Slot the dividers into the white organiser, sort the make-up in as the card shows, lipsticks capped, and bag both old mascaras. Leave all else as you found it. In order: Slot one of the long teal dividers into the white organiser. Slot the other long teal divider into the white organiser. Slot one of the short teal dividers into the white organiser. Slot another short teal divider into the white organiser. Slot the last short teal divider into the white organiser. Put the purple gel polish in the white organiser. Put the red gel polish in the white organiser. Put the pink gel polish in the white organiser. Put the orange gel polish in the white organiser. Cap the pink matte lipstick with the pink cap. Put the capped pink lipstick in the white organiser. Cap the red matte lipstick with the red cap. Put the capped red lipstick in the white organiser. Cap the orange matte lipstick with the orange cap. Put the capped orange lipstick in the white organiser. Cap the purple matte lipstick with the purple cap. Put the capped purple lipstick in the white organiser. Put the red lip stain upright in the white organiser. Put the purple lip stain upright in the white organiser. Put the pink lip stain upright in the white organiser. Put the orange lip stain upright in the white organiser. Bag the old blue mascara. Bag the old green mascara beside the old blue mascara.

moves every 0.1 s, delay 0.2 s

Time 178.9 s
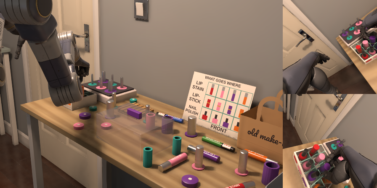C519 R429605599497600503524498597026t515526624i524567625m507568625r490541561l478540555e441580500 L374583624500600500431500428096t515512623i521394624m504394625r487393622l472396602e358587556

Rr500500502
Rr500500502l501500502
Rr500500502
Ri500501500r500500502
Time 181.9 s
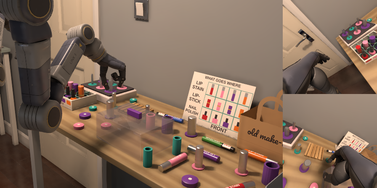C519 R480592541503599512592493539021t515521624i515569625m506544574r490540566l479539560e428589466 L374583624500600500431500428096t515512623i521394624m504394625r487393622l472396602e358587556

R535500458501519500500t500504500i500499500m501500500r500499500l501500500
R534500458501519500500i500502500m500500501r500499500
R534499458502519500500m500500501r500500501l500500501
R534499458502518500500
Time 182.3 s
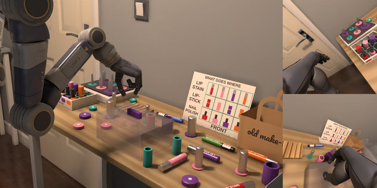C519 R494593525505599513599493514015t515525624i516566625m507544574r490540566l479539559e425589464 L374583624500600500431500428096t515512623i521394624m504394625r487393622l472396602e358587556

R534500458501518500500
R534500458501519500500
R534501459501519500500
R534501459502519500500
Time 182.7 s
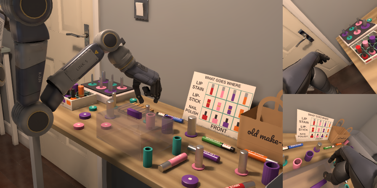C519 R511592504509599514598493482017t515524624i515569625m506544575r490540567l478539560e427589467 L374583624500600500431500428096t515512623i521394624m504394625r487393622l472396602e358587556

R534501458502519500500
R534502458501519500500
R534503458501519500500
R534504459502518500500e527495505
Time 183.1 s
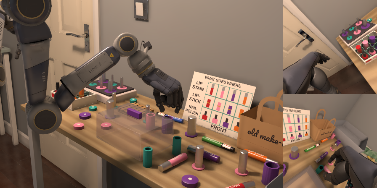C519 R525593489512598514591495458017t515524624i515569625m506544575r490540567l478539560e435589472 L374583624500600500431500428096t515512623i521394624m504394625r487393622l472396602e358587556

R534504459501518500500
R534506458501519500500
R534508459502519500500
R533510460501519499500
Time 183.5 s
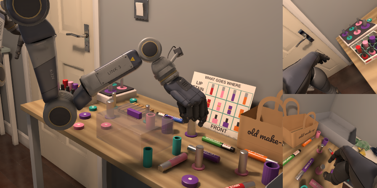C519 R541595471515598512575497434017t515524624i515569625m506544575r490540567l478539560e448586475 L374583624500600500431500428096t515512623i521394624m504394625r487393622l472396602e358587556

R533512460501518499500
R531518463501517500500
R528524467501515500500
R520525476501511499500
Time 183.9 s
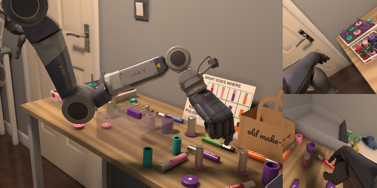C519 R556601453518598510554499416017t515524624i515569625m506544575r490540567l478539560e461580475 L374583624500600500431500428096t515512623i521394624m504394625r487393622l472396602e358587556

R510522487500506499500
R502514496
R499505500
hold
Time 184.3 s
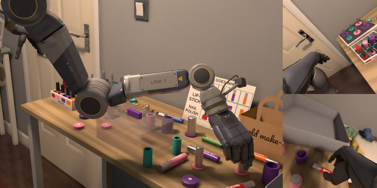C519 R564611444518598509542500409017t515524624i515569625m506544575r490540567l478539560e466578474 L374583624500600500431500428096t515512623i521394624m504394625r487393622l472396602e358587556

hold
hold
hold
hold
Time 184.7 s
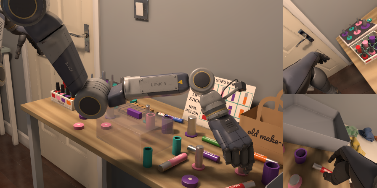C519 R563612444519598508542500409017t515524624i515569625m506544575r490540567l478539560e466578474 L374583624500600500431500428096t515512623i521394624m504394625r487393622l472396602e358587556

R499499501
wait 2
R495499497499499502500
R491499494497497505500
R486499491495494508500
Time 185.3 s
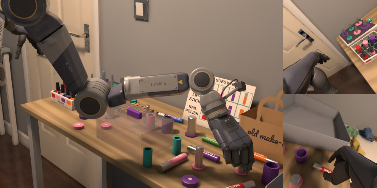C519 R563612444518598508542500409017t515524624i515569625m506544575r490540567l478539560e465578474 L374583624500600500431500428096t515512623i521394624m504394625r487393622l472396602e358587556

R482499488494492510500
R481499487493491511500
R480499486493490511500
R481499487493490511500
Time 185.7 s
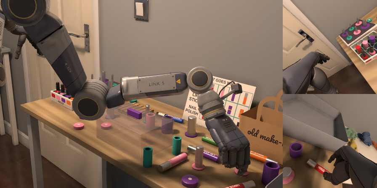C519 R557612440505600502551499414017t515524624i515569625m506544575r490540567l478539560e464579473 L374583624500600500431500428096t515512623i521394624m504394625r487393622l472396602e358587556

R482500488494491510500
R486500490495494508500
R490499494497496505500
R494499497498498503500
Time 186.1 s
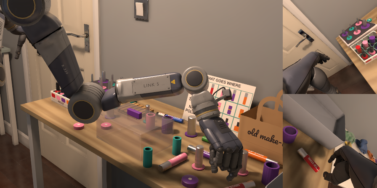C519 R548612434490599491562499422017t515524624i515569625m506544575r490540567l478539560e461581471 L374583624500600500431500428096t515512623i521394624m504394625r487393622l472396602e358587556

hold
hold
hold
R490499494500499500500
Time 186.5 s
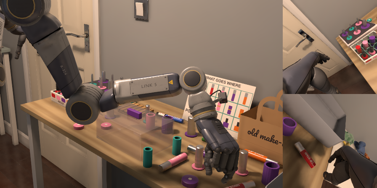C519 R546612433487598488564500424017t515524624i515569625m506544575r490540567l478539560e461581471 L374583624500600500431500428096t515512623i521394624m504394625r487393622l472396602e358587556

R479499487500497500500
R468499479500496500500
R462499476500495500500
R467500479500496499500
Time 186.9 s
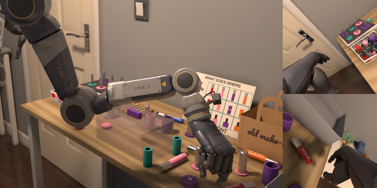C519 R536612426487598488568500427017t515524624i515569625m506544575r490540567l478539560e454584469 L374583624500600500430500428096t515512623i521394624m504394625r487393622l472396602e358587556

R477500485500497500500
R488500492
hold
hold
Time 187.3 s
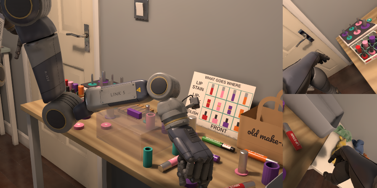C519 R528612421488598487571500429017t515524624i515569625m506544575r490540567l478539560e446587468 L374583624500600500431500428096t515512623i521394624m504394625r487393622l472396602e358587556

R499499500
R500500501
R504508504
R510517508
R513523511
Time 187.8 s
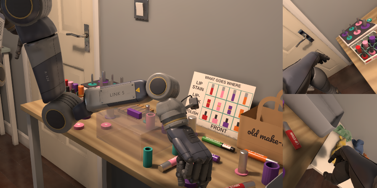C519 R529612421487598487571500429017t515524624i515569625m506544575r490540567l478539560e446587468 L374583624500600500430500428096t515512623i521394624m504394625r487393622l472396602e358587556

R512525511
R507523506
R502518502t500505500i500496500
R499510500501499499500t500506500i500495500
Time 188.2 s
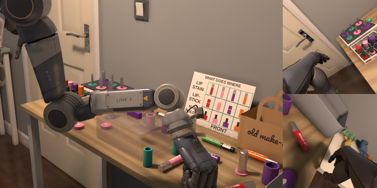C519 R534623425487598487571500429017t515524624i515569625m506544575r490540567l478539560e447586469 L374583624500600500431500428096t515512623i521394624m504394625r487393622l472396602e358587556

R499504499i500495500
Rt500505500i500495500
Rt500504500i500495500
R499499500t500504500i500494500
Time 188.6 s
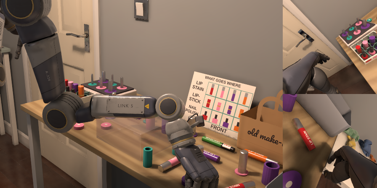C519 R534627425488599488571500430009t515530624i516564626m506544575r490540567l478539560e446587469 L374583624500600500431500428096t515512623i521394624m504394625r487393622l472396602e358587556

Rt500504500i501494500
Rt500504500i501494500
R499498500t500504500i501494500
R498494499t500505500i501494500
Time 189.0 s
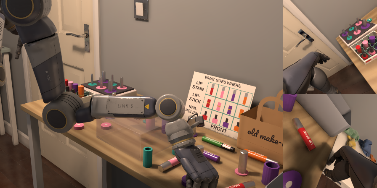C519 R534627426488599488571500430001t515534624i516558626m506544575r490540567l478539560e446587469 L374583624500600500431500428096t515512623i521394624m504394625r487393622l472396602e358587556

R498488499t499505500
R498480498t499505500i500497499
R498472497t500501499i500497499r500500499
R496467497t500502499i500497499m500500499l501500499
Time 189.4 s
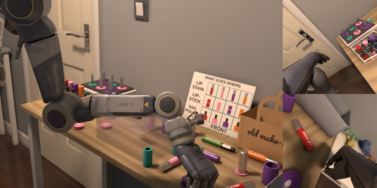C519 R534623425488599488571500430000t515539625i517552626m506544575r490540567l478539560e446587469 L374583624500600500431500428096t515512623i521394624m504394625r487393622l472396602e358587556

R496464497m500500498r500500498
R497465497l501500498
R497469497l500500499
R497475497
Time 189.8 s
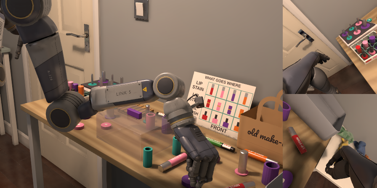C519 R533607424488599488571500430000t515539624i517552626m506544573r490540565l479539559e450585469 L374583624500600500431500428096t515512623i521394624m504394625r487393622l472396602e358587556

R498482498
R498491499
hold
hold
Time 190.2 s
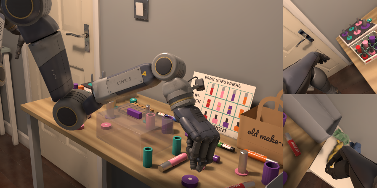C519 R532599424488599488571500430000t515539624i517552626m506544573r490540565l479539558e453584469 L374583624500600500431500428096t515512623i521394624m504394625r487393622l472396602e358587556

hold
Rm500500499
R501500500500501500500
R507502504501503498500t501498500i500502500m499500500
R514505509503505495500t500490500i499511501m500500501r500500501l500500501
R523509515505508492500t500486500i498517500m500500502
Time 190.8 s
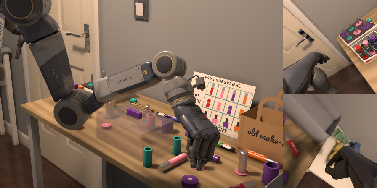C519 R534600425490599489569499428000t515538624i517552626m506544572r490540565l479539558e454584469 L374583624500600500431500428096t515512623i521394624m504394625r487393622l472396602e358587556

R530512520507510490500t500487500
R534513522507512489500i499509499r500500501e513494503
R535514522507512489500
R534514522508512489500
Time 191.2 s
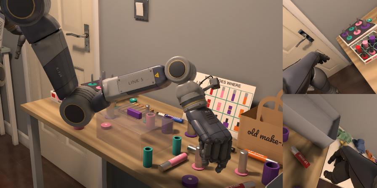C519 R548605434503600500556498417016t515525624i515568625m506544574r490540566l478539559e459582471 L374583624500600500431500428096t515512623i521394624m504394625r487393622l472396602e358587556

R531513522507511490500
R524510516505509492500
R516506511504506494500
R508502505502503496500
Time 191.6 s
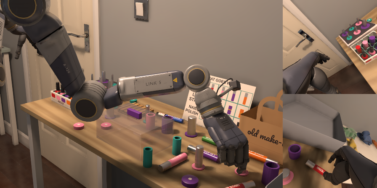C519 R561611442515599507544499410017t515524624i515569625m506544574r490540566l478539559e465579474 L374583624500600500431500428096t515512623i521394624m504394625r487393622l472396602e358587556

hold
hold
hold
R507508502
R515517504
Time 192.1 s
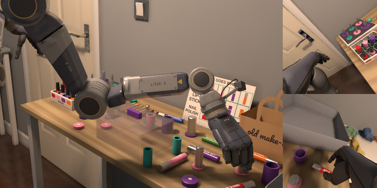C519 R563611444519598508542500409017t515524624i515569625m506544574r490540566l478539559e465578474 L374583624500600500431500428096t515512623i521394624m504394625r487393622l472396602e358587556

R519522505500499500500
R518524504
R511523502
R503518500t500505500i500497500
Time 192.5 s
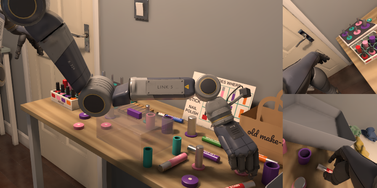C519 R570619446518598508542500409017t515524624i515569625m506544574r490540566l478539559e471575474 L374583624500600500431500428096t515512623i521394624m504394625r487393622l472396602e358587556

R499510500t500506500i500496500
R499503500i500496500
Rt500505500i500496500
Rt500504500i500496500
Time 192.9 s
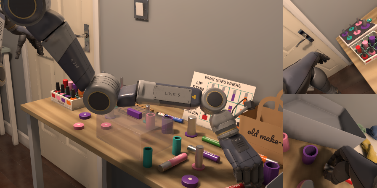C519 R572626446519598508542500409011t515529624i515566625m506544574r490540566l478539559e472574473 L374583624500600500431500428096t515512623i521394624m504394625r487393622l472396602e358587556

Rt500499500i500498500
Rt500500499r500500499
Rm500500499l501500499
R499498500t500503499i500498499
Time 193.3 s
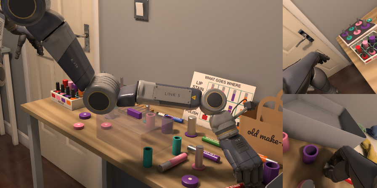C519 R572626446519598508542500409009t515529625i515564626m506544574r490540566l478539559e472574473 L374583624500600500431500428096t515512623i521394624m504394625r487393622l472396602e358587556

R498494500499500502500t500503500r500500499
R498487500498500504500m500500499
R499479499497500507500
R498473499496500510500
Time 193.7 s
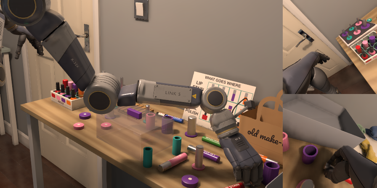C519 R572623446514599506542499409009t515530624i515564625m506544573r490540565l479539558e473573473 L374583624500600500431500428096t515512623i521394624m504394625r487393622l472396602e358587556

R498466499495500512500
R497462499494500513500
R497463499494500513500
R497468500495500512500
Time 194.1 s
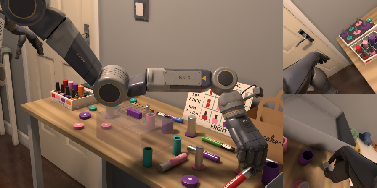C519 R570610445499600499542500409009t515530625i515564625m506544573r490540565l479539558e481566475 L374583624500600500431500428096t515512623i521394624m504394625r487393622l472396602e358587556

R498475499496500509500
R498483499497500506500
R498491499
R499496500
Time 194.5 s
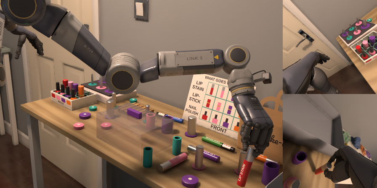C519 R569599445484599493542500409009t515530625i515564625m506544573r490540565l479539558e487559475 L374583624500600500431500428096t515512623i521394624m504394625r487393622l472396602e358587556

hold
hold
R497489502500499500500t500504499i500497500
R494477505500498500500t501509498i501492499m500500498r500501498l500500498
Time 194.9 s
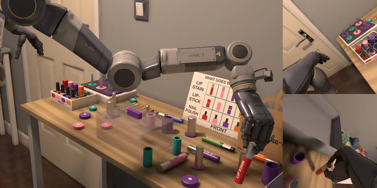C519 R569598445484598493542500409009t515530625i515564625m506544573r490540565l479539558e487558475 L374583624500600500431500428096t515512623i521394624m504394625r487393622l472396602e358587556

R487468514501495500500t501510497i501491498m500500497r500500497
R478464524501492500500m500500497l500500497
R472467533502489500500i502491497m500500497r500500497
R468474537502487500500m500500497r500500497l501501498
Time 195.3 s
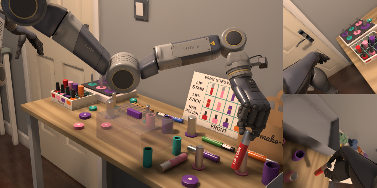C519 R563584453485599492551501414007t515532624i515563626m506544570r490540562l479539556e484561478 L374583624500600500431500428096t515512623i521394624m504394625r487393622l472396602e358587556

R465480539502486500500m500500497l501501498
R464484541502486500500i501491498m500500497r500501497l500501498
R464488542503486500500
R464490542503486500500m500500497r500501498l500500498
